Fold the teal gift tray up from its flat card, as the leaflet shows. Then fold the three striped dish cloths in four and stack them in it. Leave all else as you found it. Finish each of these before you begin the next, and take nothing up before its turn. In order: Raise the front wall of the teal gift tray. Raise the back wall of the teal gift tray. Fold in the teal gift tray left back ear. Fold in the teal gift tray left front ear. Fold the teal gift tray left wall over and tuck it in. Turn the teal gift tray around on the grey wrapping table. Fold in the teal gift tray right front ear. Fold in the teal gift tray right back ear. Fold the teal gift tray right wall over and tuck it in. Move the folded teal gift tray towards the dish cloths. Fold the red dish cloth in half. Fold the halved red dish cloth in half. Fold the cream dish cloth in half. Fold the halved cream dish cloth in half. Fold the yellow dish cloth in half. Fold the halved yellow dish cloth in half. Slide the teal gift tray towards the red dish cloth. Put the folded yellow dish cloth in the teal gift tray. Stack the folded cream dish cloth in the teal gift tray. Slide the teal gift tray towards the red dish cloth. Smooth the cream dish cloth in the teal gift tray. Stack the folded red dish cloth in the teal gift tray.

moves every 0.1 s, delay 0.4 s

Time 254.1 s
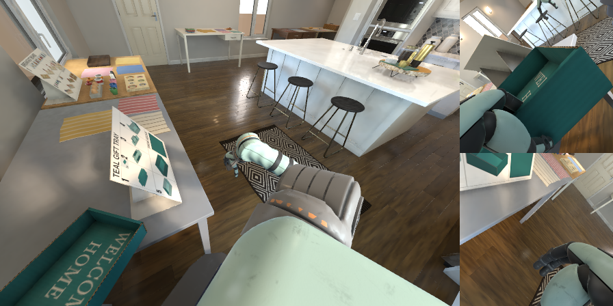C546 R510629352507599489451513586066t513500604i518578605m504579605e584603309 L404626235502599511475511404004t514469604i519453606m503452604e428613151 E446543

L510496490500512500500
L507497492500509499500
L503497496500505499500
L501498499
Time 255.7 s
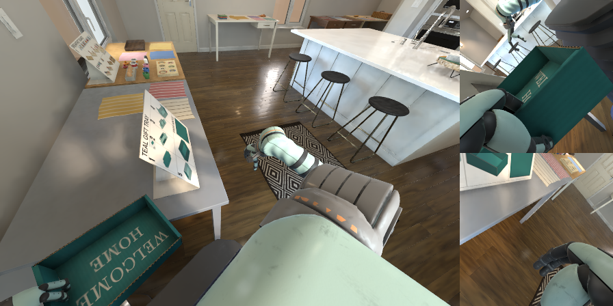C552 R544627345504599487478513597066t513500604i518578605m504579605e603601283 L414622255508599507427511433004t514470604i519453606m504453604e405607172 E462548

Li503512495 E565521
hold
hold
Lt499482493i502515494m500507496
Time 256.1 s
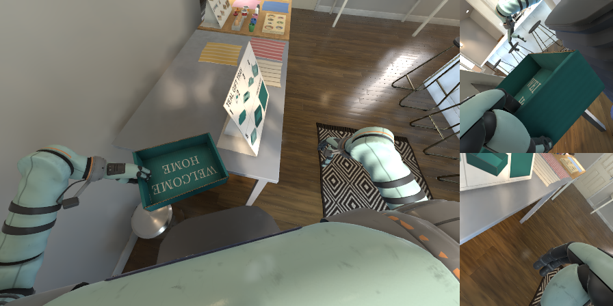C561 R593624313497599487526513596066t513500604i518578605m504579605e616598230 L436619296511599502404511475003t513470604i513453605m504454604e389604227 E490557

hold
hold
Li497516493
hold
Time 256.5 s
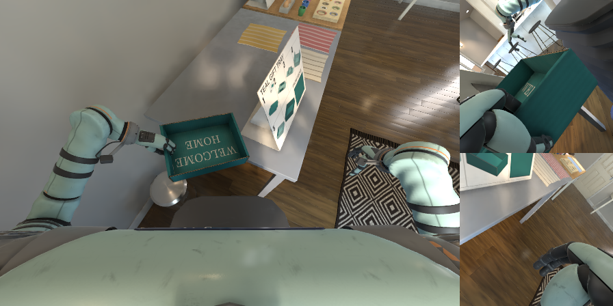C565 R605623298495599488541513590066t513500604i518578605m504579605e614597212 L448618306511599501401511491003t515469604i516452606m504454604e389603246 E500560

Lt503481492i499513494 B496497500
Li503512495 B488490500
B478481500
Li500514494 B468473500
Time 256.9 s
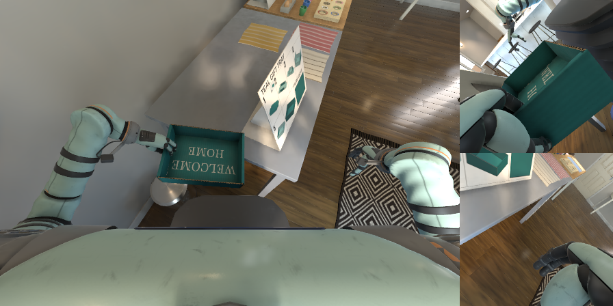C565 R606623298495599488542513590066t513500604i518578605m504579605e614597212 L448618306511599501401511492004t510470604i513454605m504452604e389603247 E500560

B461467501
B457463501
B455462500
B457463500
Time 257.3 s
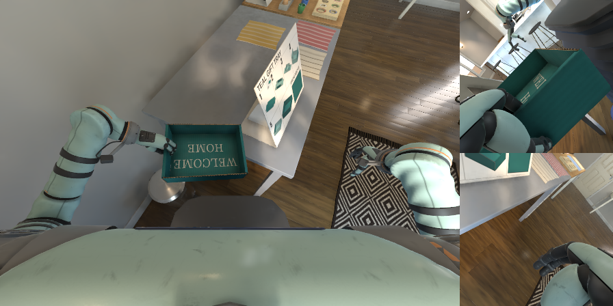C565 R606623296496599488542513590066t513500604i518578605m504579605e616596209 L449619305511599500401511492004t513469604i517453606m504453604e391603244 E500560

B461466501
B467472501
B476480500
B487489500
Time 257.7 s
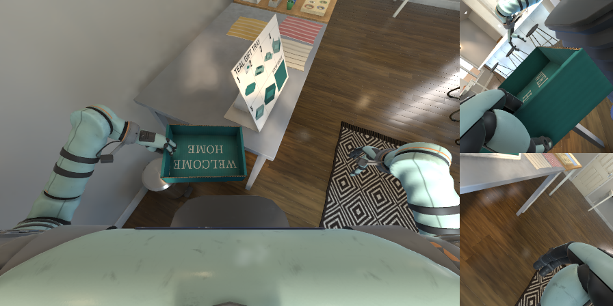C564 R605623298495599488542513590066t513500604i518578605m504579605e611597215 L448618306511599501401511492004t513469604i519453606m504452604e387603249 E500560

B496494500
B501491500
B504483500
B505473500
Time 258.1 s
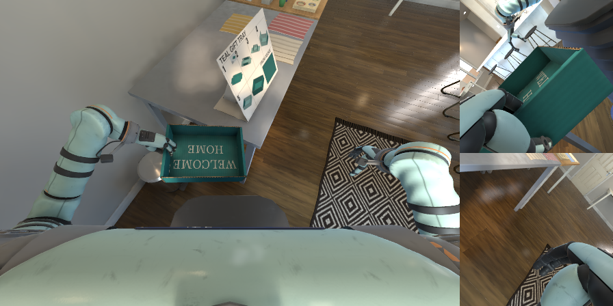C564 R605623298495599488542513590066t513500604i518578605m504579605e612597215 L447618307510599501401510492004t513469604i519453606m504452604e387603249 E500560

B506463500
B507455500
B508448499
B509443499
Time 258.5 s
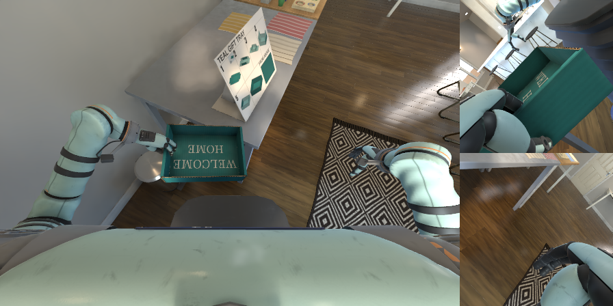C565 R607622297496599488542513590066t513500604i518578605m504579605e617597211 L449619306512599501401512492004t513469604i519453606m504452604e392603246 E500560

B510438500
B511436500
B511435500
Lt503482493i498515494m500510495 B510435499
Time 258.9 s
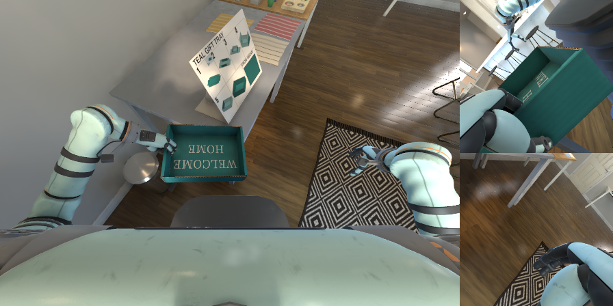C564 R606623298495599488542513590066t513500604i518578605m504579605e611597212 L448618306511599501401511492004t513469604i519453606m504452604e387603247 E500560

B510437499
B510441500
B509446500
B507453500
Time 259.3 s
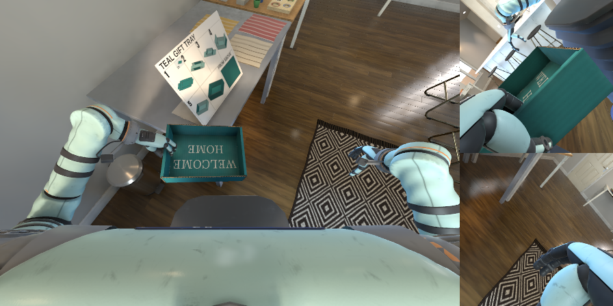C565 R606623297495599488542513590066t513500604i518578605m504579605e610597211 L448618306511599501401511492004t513469604i519453606m504452604e386603246 E500560

B506461500
B505469500
B503479500
L497499499 B502489500
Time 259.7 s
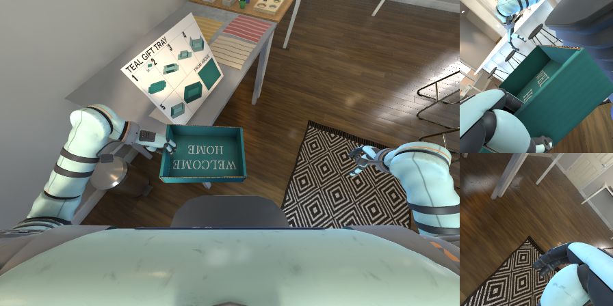C565 R605624297495599488542513590066t513500604i518578605m504579605e613597212 L447618306510599501401510492004t513470604i519454606m505453604e388603246 E500560

B502496500
B505497500
B510494500
B516491500
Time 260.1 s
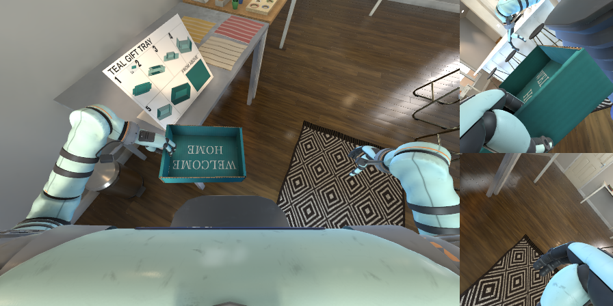C565 R605624297495599488542513590066t513500604i518578605m504579605e612597212 L447618306510599501401510492004t513470604i519454606m505453604e388603246 E500560

B522487500
B527483500
Lt503481492i497515493m499509495 B532481500
B537478500
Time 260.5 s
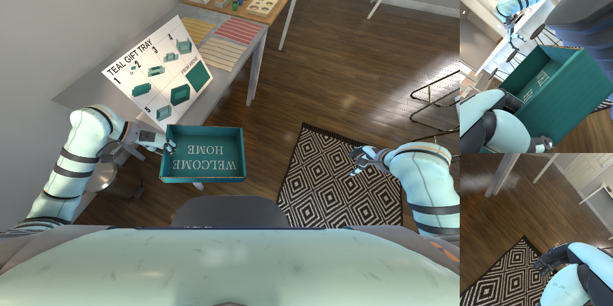C564 R606623298496599488542512590066t513500604i518578605m504579605e615597212 L448618307511599501401511492004t513470604i519454606m505453604e390603247 E500560

B541475500
Li500513494m500509495 B545473500
R501500501 B548471500
B551468500
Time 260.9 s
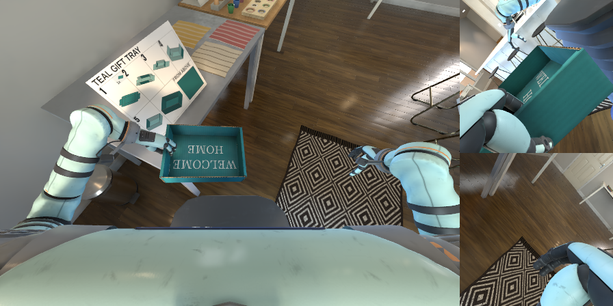C564 R606623298495599488542513590066t513500604i518578605m504579605e613597210 L448618306511599501401511492004t513470604i517454606m504453604e388603245 E500560

B555466500
B557465501
Lt500482493 B559465501
B560464500
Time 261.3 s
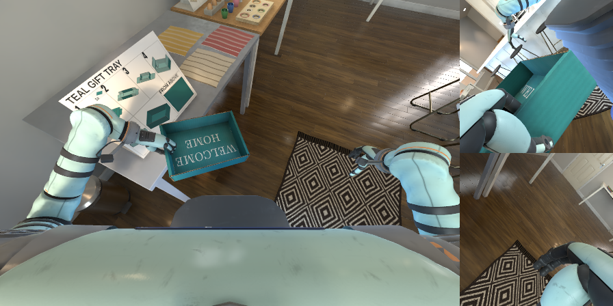C564 R606623298495599488542513590066t513500604i518578605m504579605e614597212 L448618306511599501401511492003t515470604i514453606m503455603e390603247 E500560

B561463500
Lt499481492 B561463500
B560463500
B560463500
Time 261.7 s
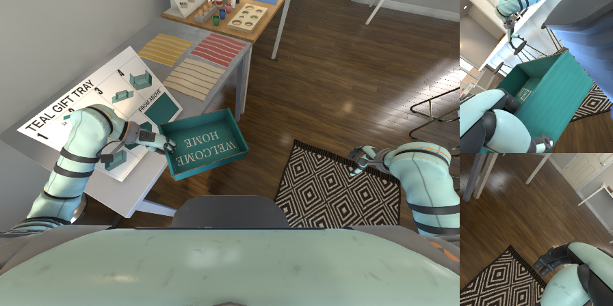C565 R605623298495599488542513590066t513500604i518578605m504579605e612597209 L448618306511599501401511492003t515470604i514453606m503455603e387603243 E500560

B559464501
B557465501
Lt498481492i502515494m501507496 B554467500
B552469500
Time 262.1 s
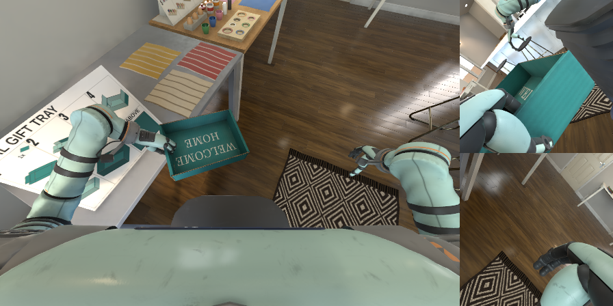C565 R605623297495599488542513590066t513500604i518578605m504579605e612597208 L448618306511599501401511492003t514470604i514453606m503455603e387603243 E500560

B548470500
B544472500
B541475500
B537478500
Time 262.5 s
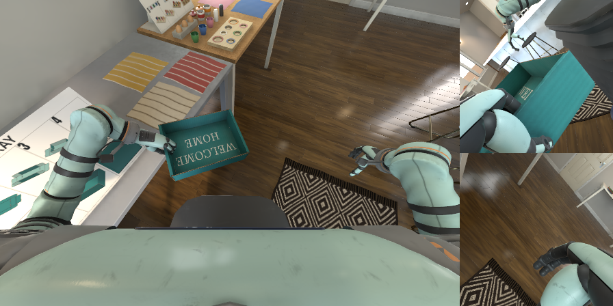C565 R605623297495599488542513590066t513500604i518578605m504579605e614597211 L448618306511599501401511492003t513470604i514453606m503455603e389603246 E500560

Lt498482492m501507496 B532481500
B527484500
B521487500
B516490501
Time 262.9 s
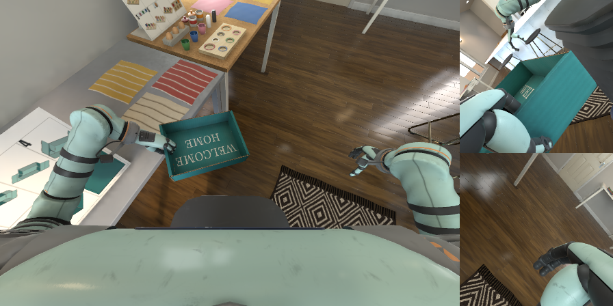C565 R605624297495599488542513590066t513500604i518578605m504579605e613597211 L448618306511599501401511492003t513469604i514453606m503454603e389603246 E500560

B510494501
B505497500
B503497502
B504495509
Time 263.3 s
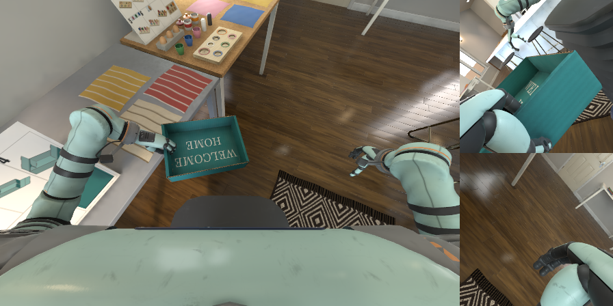C565 R605623297495599488542513590066t513500604i518578605m504579605e613596210 L448618306511599500401511492004t512470604i514453605m504454603e388603244 E500560

B507491518
B512486527
B516481536
B520477544
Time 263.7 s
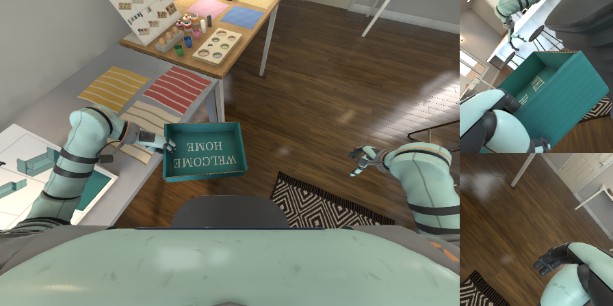C564 R606623297495599488542513590066t513500604i518578605m504579605e614597211 L448618306511599501401511492004t511470604i514453605m504453604e390603247 E500560

B524474550
B527471557
B529467563
B532465568
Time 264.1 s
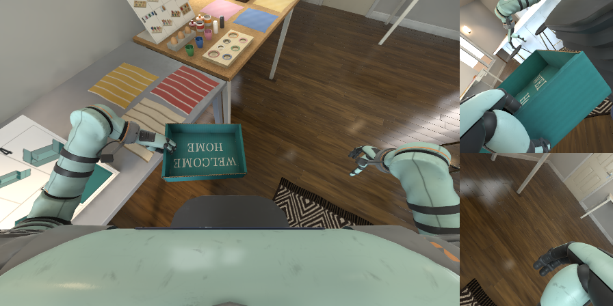C564 R606623298495599488542513590066t513500604i518578605m504579605e614597212 L448618306511599501401511492004t510470604i514454605m504453604e390603247 E500560

B535463573
B537461576
B537460578
B538460580
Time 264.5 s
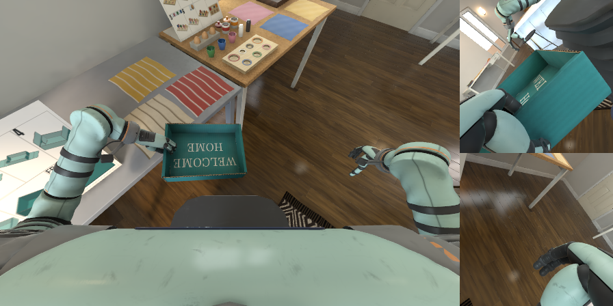C564 R606623298495599488542513590066t513500604i518578605m504579605e612597208 L448618306511599501401511492004t510470604i514454605m504453604e388603248 E500560

B539459580
B539459579
B538460578
B536462576
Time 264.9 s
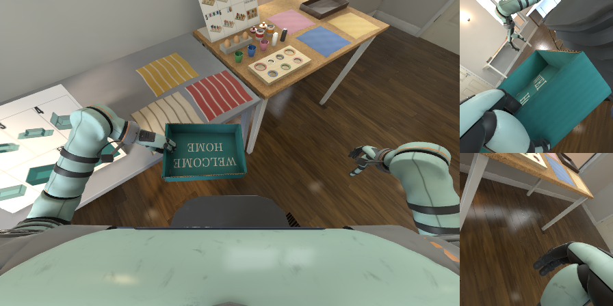C565 R605623298495599488542513590066t513500604i518578605m504579605e611597207 L448618306511599501401511492004t510470604i514454605m504453604e387603248 E500560

B534463572
B532465568
B530468563
Lt501481493i503515494 B527471557
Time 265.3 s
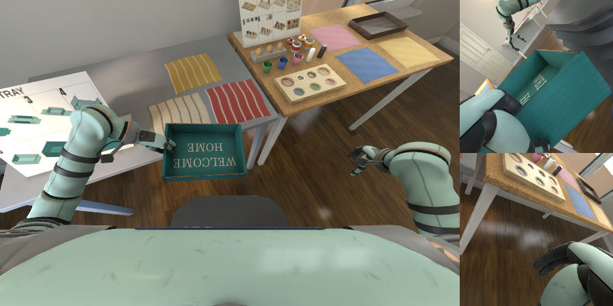C565 R605624298495599488542513590066t513500604i518578605m504579605e611597207 L448618306511599501401511492004t510470604i514454605m504453604e387603248 E500560

B524474551
Li501513494 B520477543
Lt502480492i497507496 B516481535
Lt506480492i497504498m500511494 B512486527
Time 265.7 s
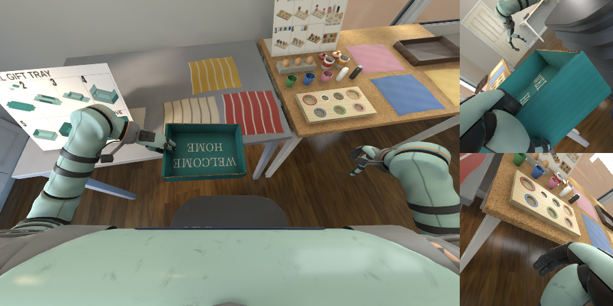C565 R605623298495599488542513590066t513500604i518578605m504579605e611597208 L447618306511599501401511492004t510470604i514454605m504453604e387603247 E500560

B508491519
Lt508481493i498508497 B504495510
hold
Lt505482493i498512495m501510495
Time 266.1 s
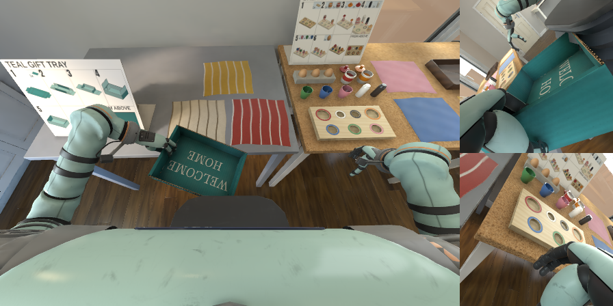C565 R605624297495599488542513590066t513500604i518578605m504579605e613597211 L447618306511599501401511492004t507470603i519456605m504451605e388603246 E500560

hold
hold
hold
hold
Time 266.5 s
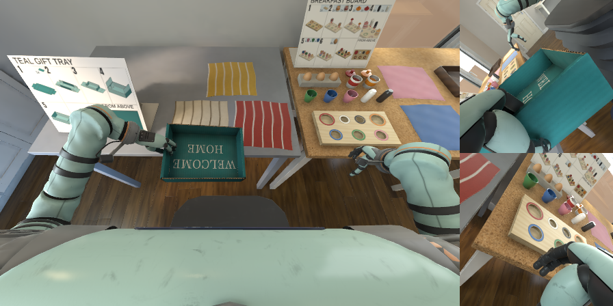C565 R605623297495599488542513590066t513500604i518578605m504579605e614597212 L448618306511599501401511492004t510470604i518453606m503452604e389603246 E500560

hold
Lt505481493i499513495
hold
hold
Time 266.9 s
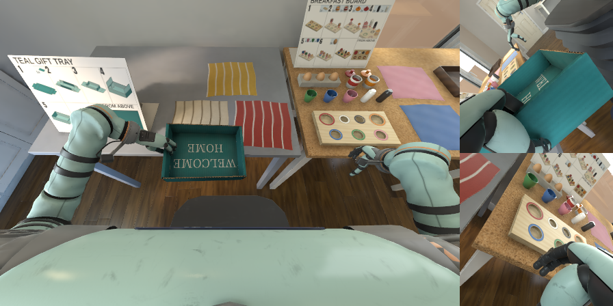C565 R605623298495599488542513590066t513500604i518578605m504579605e614597212 L448618306511599501401511492004t511470604i518453606m503453604e389603246 E500560

B504500500
B517501499
B532502497
B542502496
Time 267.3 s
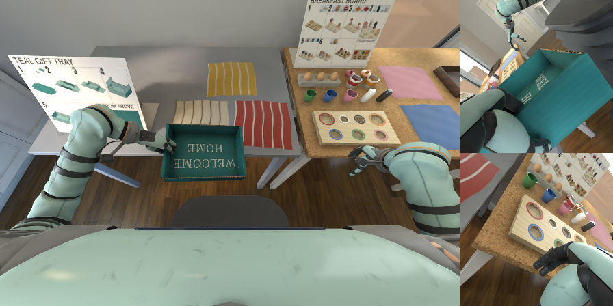C565 R605623298495599488542513590066t513500604i518578605m504579605e614597212 L448618306511599501401511492004t511470604i518454606m503453604e389603247 E500560

B546502497
Lt506480492 B542502497
B531502498
B514501499
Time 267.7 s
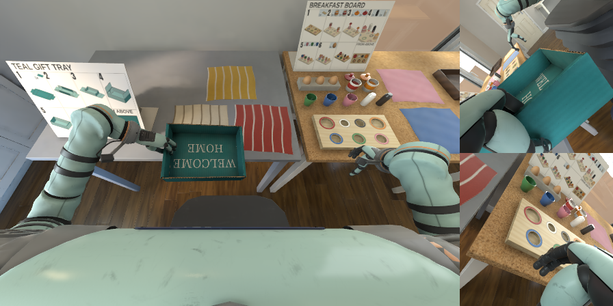C564 R605623299495599489542512590066t513500604i518578605m504579605e614597213 L448618308511599502401511492004t511470604i518454606m503453604e389603247 E500560

hold
hold
hold
hold
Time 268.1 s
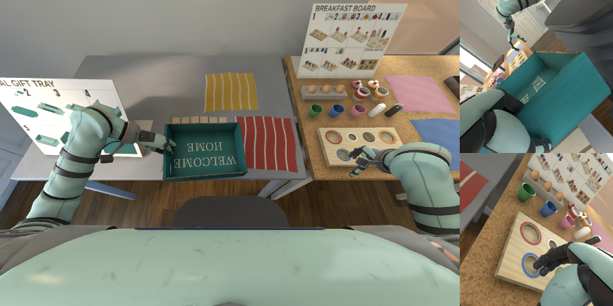C565 R606624296495599487542514590066t513500604i518578605m504579605e614596207 L448619304511599500401511492004t512470604i518453606m503453604e389602242 E500560

hold
hold
hold
hold
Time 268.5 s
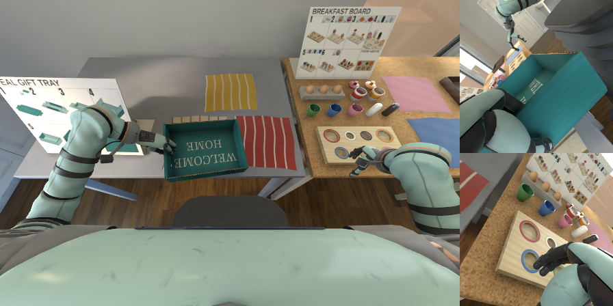C564 R605623298495599488542513590066t513500604i518578605m504579605e614597213 L448618307511599501401511492004t513470604i518453606m503454604e389603248 E500560

hold
R494499502501498500500t500503500i500497500m500498500 L500499505500495500500
R488499505502496500500m500499500 L501500512500490500500
R486498506502495499500t500511501i500493501m500497500 L501500514500488499500
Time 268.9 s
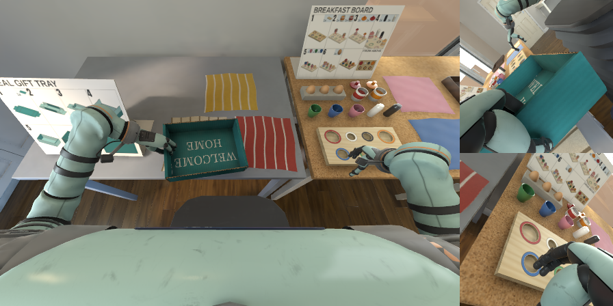C565 R605623297495599488542513590066t513500604i518578605m504579605e614597212 L448618306511599501401511492004t513470604i518453606m503454604e389603246 E500560

R486498505502495499500t500502500i500498500m500497500 L500500513500488500500i499514494m501507496
R486499504502495500500t500508500i500494500 L500500512501488500500
R486499504502495500500t500497500i500501500 L501500512501487500500e510508500
R486498504502496500500 L501499512500487500500e510508501
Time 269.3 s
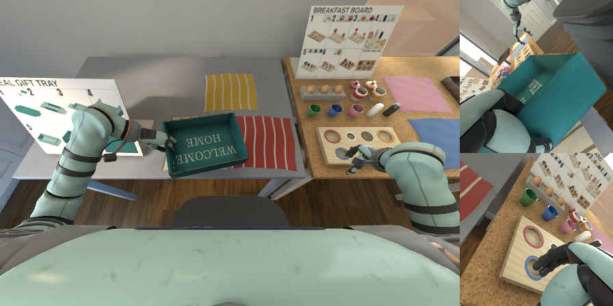C565 R602623299496599490538511592062t513503604i518576605m504578605e613597213 L448619310510599501402511482004t513470604i518453606m503454604e390603247 E500560

R487498504502496500500t500496500 L501499512501488500500
R487499505503495500500 L500500513501488500500
R486498505503495500500 L500500513501488499500
R486498504502495500500 L501499512501488499500
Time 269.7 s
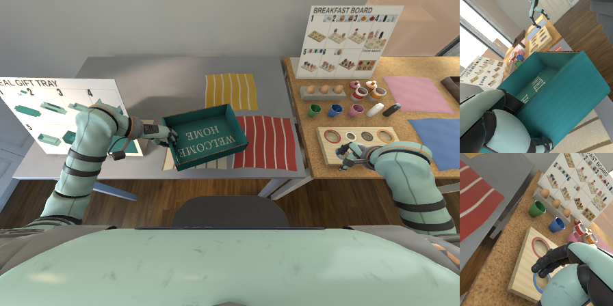C565 R595623302498600492531508595055t513506605i518573606m504575605e613600216 L448619316510599503408510461004t513470604i519454606m504454604e395607248 E500560

R487499504502495499500 L501499512500488500500
R486499504502495499500 L501500512500488500500
R486498504502496500500 L501500512501488500500
R487498504502496500500 L501499512501488500500e512507504
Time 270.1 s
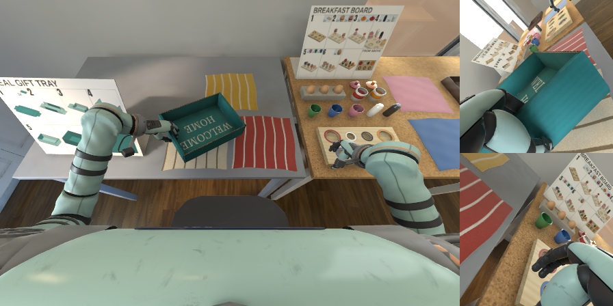C565 R590623304499600496524505597057t513504605i518574606m504575605e612601217 L449620322509599505416511447004t513470604i519454606m504454604e397609248 E500560

R487498504502495500500t500502500i500498500m500497500 L500499513501488500500e513507505
R487499505502496500500t500503500i500499500m500499500 L498501516501488500500e512505507
R488500505501497500500t500510500i500494500m500497500 L496502519500488500500e511503508
R489500505500497500500t500501500i500499500m500499500 L495502521500487500500e511503510
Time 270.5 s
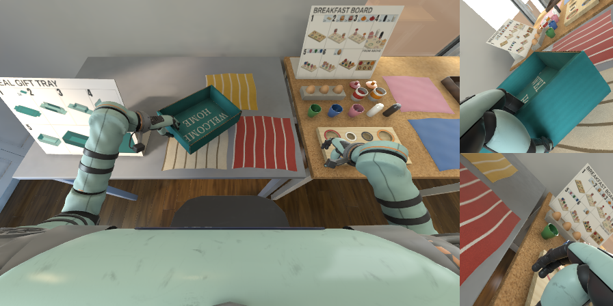C565 R584623306500600498518502598057t513504605i518574606m504575605e610603220 L449621328508599507427510432004t513470604i519454606m504454604e400610250 E500560

R489499504500497500500t500509499i500494499m500495499 L495502521501487500500e512503510
R489499504500497501500t500496500i500502500m499500500 L494503521501488500500e512503510
R489500505500497501500m500501500 L494502521501488500500
R488500505500497500500 L494502521501487501500
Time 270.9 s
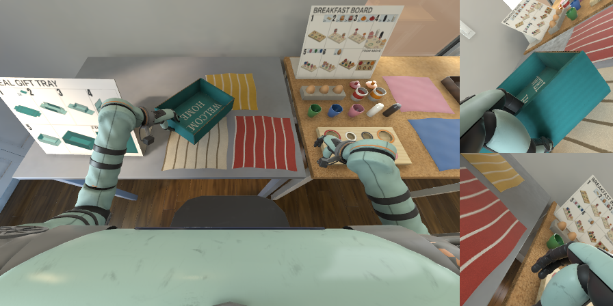C565 R578624309500600500511500599048t513510605i518570606m504572605e609605225 L448622337506600508443510418004t513470604i519454606m504454604e407613255 E500560

R488500504500497500500 L495502521501487501500
R489500504500497500500 L495503521501488500500
R489500505500497500500 L494503521501488500500
R489499505 L494502522501487500500
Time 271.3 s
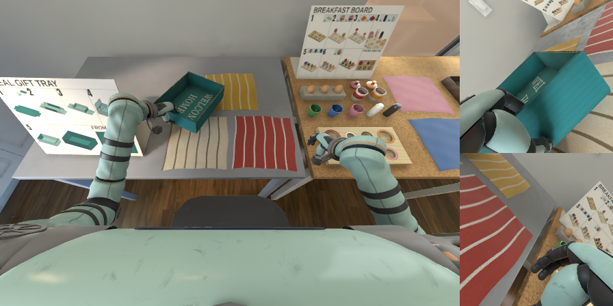C565 R573624311500600500507500600052t513507605i518572606m503572605e607607229 L445624347504600509460510409004t513470604i519454606m504454604e412613260 E500560

R489499504501498500500 L495502522501487500500t505480492
R489500504501497500500 L494502521501488501500
R489500505500497501500 L495502521501488500500
R489500505500497501500 L494502521501487500500
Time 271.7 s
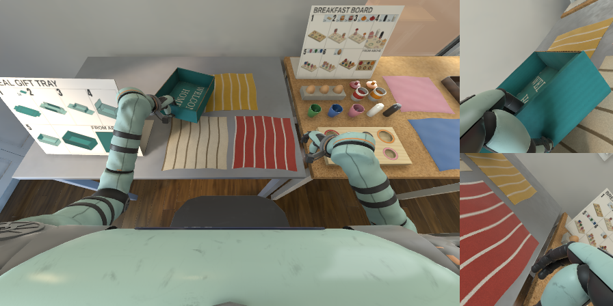C565 R568625314500600499503501600053t513507605i518572606m504572605e605609233 L443626357503600509478510403004t513470604i519454606m504454604e417613266 E500560

R489500504500497500500 L495502520501488501500
R493499502 L497500512501493501500
R498498500
hold
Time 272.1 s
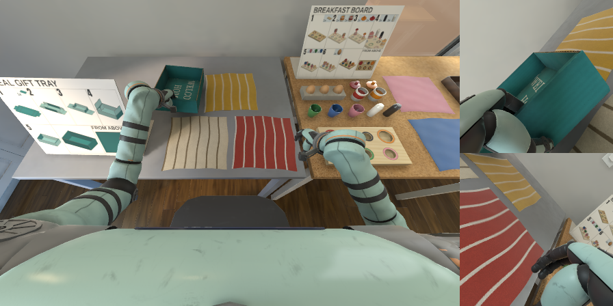C565 R564625316500600500499500600053t513507605i518572606m504572605e604610236 L441628366501600510494510401004t513471604i519454606m504454604e420612271 E500560

hold
hold
hold
R500499500 L500499500
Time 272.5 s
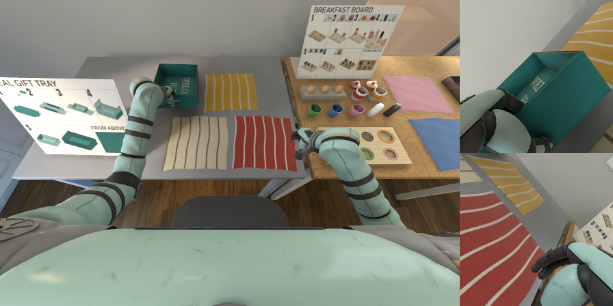C565 R562626317500600500497500600053t513507605i518572606m504572605e603610238 L439628370500599510503510401004t513471604i519454606m504454604e423610274 E500560

R501499500 L500499500
hold
hold
hold
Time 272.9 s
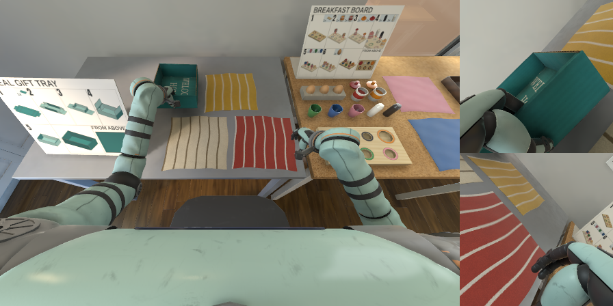C565 R562626317500600500497500600053t513507605i518572606m504572605e603610238 L439628370500599510503510401004t513471604i519454606m504454604e423610274 E500560

L496504508502501500500
L492510517504502500500
L491512520504502500500
L490512520505502500500
L491512520505502500500
